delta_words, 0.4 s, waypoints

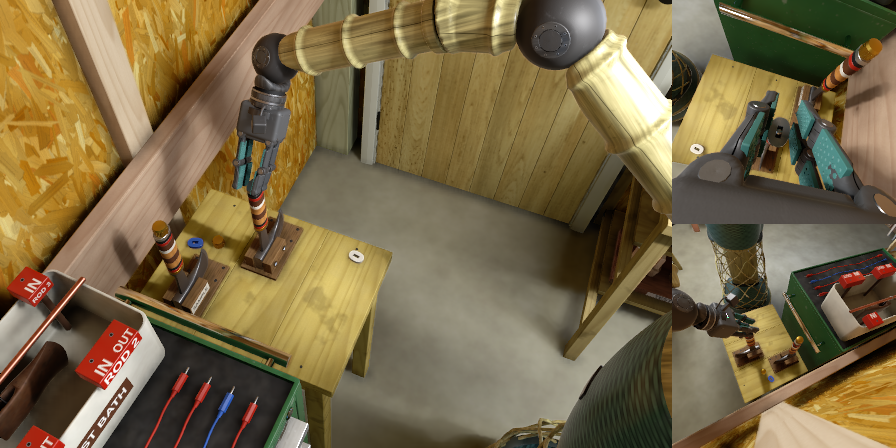R -158 919 731, -24 80 -56, -92 -1 39, 25. Camera 1215, 0 82 57, 100 0 0

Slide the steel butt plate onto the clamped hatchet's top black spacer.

R right 1 down 7 near 1 close 6
